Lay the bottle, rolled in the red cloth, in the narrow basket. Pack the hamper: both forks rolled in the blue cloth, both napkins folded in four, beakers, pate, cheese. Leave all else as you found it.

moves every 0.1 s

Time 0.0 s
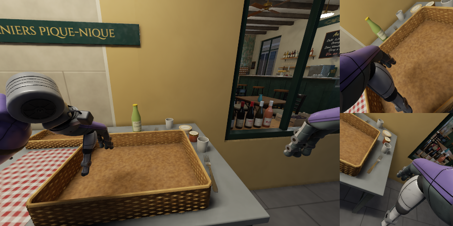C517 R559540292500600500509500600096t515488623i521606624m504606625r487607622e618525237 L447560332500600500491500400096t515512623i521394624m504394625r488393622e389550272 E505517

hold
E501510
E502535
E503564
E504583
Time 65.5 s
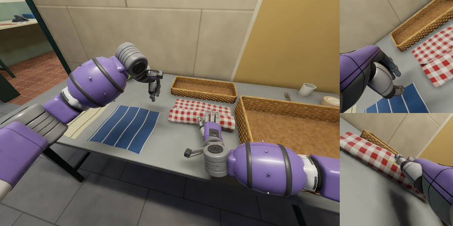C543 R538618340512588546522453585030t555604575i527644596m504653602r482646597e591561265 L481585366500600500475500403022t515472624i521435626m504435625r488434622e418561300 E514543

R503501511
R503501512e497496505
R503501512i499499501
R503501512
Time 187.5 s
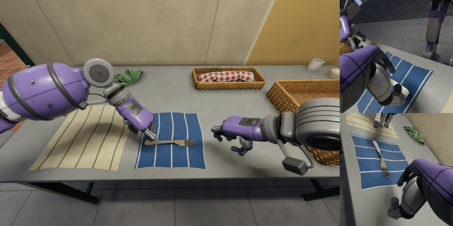C548 R541594297500600500429500570017t517524607i517570608m506543574r490540566e622534242 L474595306500600500411500545017t517475607i517430608m507456574r490460566e396550276 E500549

L496499493500481499500
L497500492500481499500
L497500492500481499500
L497500492500481500500
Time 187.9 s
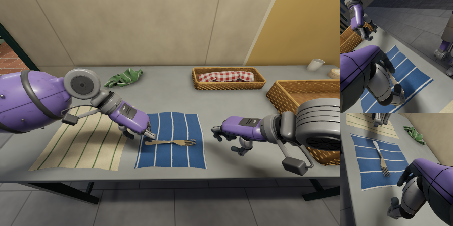C548 R541594297500600500429500570017t517524607i517570608m506543574r490540566e622534242 L473595303501600500402501522017t517475607i517430608m507456574r490460566e389548268 E500549

L498500492500481500500
L498501492500481499500
L497501491500482499500
L497500491500481499500
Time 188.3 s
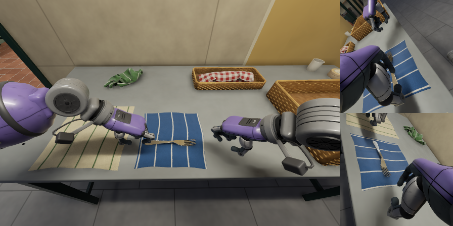C548 R541594297500600500429500570017t517524607i517570608m506543574r490540566e622534242 L472595299502600501401502490017t517475607i517430608m507456574r490460566e383547261 E500549

L498500492500481499500
L498500492500481500500
L497500492500481500500
L497500492500481499500
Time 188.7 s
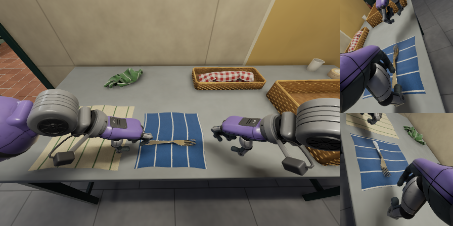C548 R541594297500600500429500570017t517524607i517570608m506543574r490540566e622534242 L471595295502600501407502462017t517475607i517430608m507456574r490460566e380546255 E500549

L498500492500481499500
L498501493500484500500
L499501497500492500500
hold
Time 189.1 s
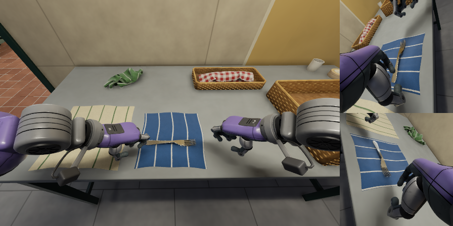C548 R541594297500600500429500570017t517524607i517570608m506543574r490540566e622534242 L470596293502600502418503443017t517475607i517430608m507456574r490460566e379546252 E500549

hold
hold
Lt500502504i500497506m499500504r500500501
Lt501512513i500485515m499499521r500502514
Lt500525517i501472516m498478542r499493537
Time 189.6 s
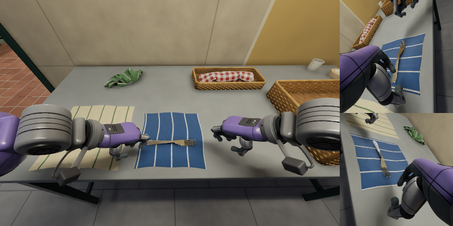C548 R541594297500600500429500570017t517524607i517570608m506543574r490540566e622534242 L470596293502600502418503443020t517477609i517428612m506457577r490460567e379546252 E500549

Lt499531511i503470508m498445543r497456553
Lt499523503i505482501m499447527r498439540
Lt498511499i503493499m500463508r499449516
Lt498505499i502498500m500483500r500476500
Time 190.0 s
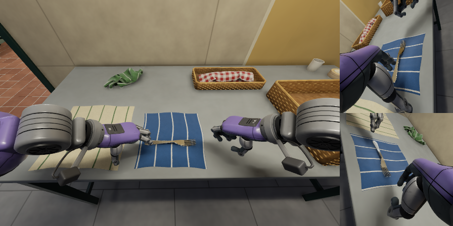C548 R541594297500600500429500570017t517524607i517570608m506543574r490540566e622534242 L470596293502600502418503443096t516510623i521395624m504402626r488406624e379546252 E500549

Lr500487498
hold
Ri500500501
Rt501496506i499505508m499500507r500499502 Lr500499499
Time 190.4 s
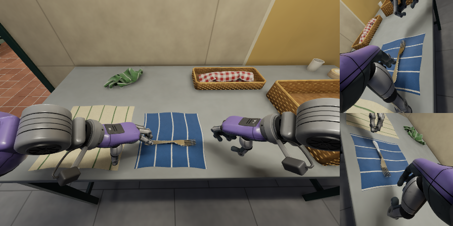C548 R541594297500600500429500570017t517524607i517570608m506543574r490540566e622534242 L470596293502600502418503443096t515512623i521394624m504394625r488393622e379546252 E500549

Rt501486515i500518516m498508528r500499518
Rt500474517i501529515m498535546r498515543
Rt500470509i504528506m498559540r497547552
Rt499479502i505515500m500552521r497560535
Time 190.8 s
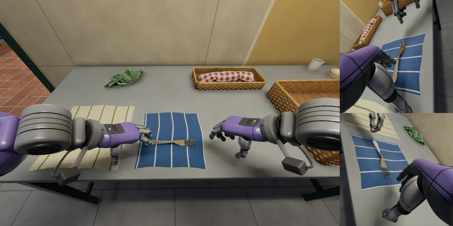C548 R541594297500600500429500570074t518499625i518600625m503576622r488555612e622534242 L470596293502600502418503443096t515512623i521394624m504394625r488393621e379546252 E500549

Rt498490499i503506499m501527503r500545511
Rt497496499m500511500r501523499
Rm500505500r500512498
R499501500t499504501i500497501m500495500r500499499 Lt500492501i500504501m500504500r500505500
